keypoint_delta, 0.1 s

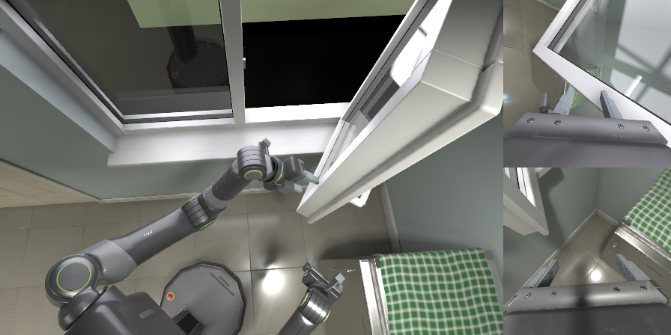R 257 1028 -37, 38 82 43, 75 0 -66, 110. L 157 767 202, 75 66 -8, 66 -72 23, 50. Camera 2101, 0 95 31, 100 0 0

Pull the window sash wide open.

R500500500500500499500500499 L543501474500498492500499493
